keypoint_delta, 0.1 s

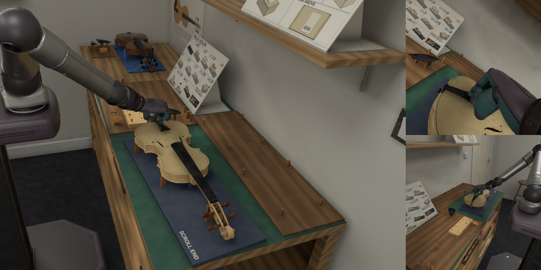R -105 642 1137, 25 94 23, 84 -33 43, 0, tips 21 44 80, 18 48 125, 6 44 75, -10 40 66, -22 39 60. Base. Camera 775, 4 52 86, 100 -8 0

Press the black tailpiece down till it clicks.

R500506501t500500500i500500500m500500500r500500500l500500500 B500500500
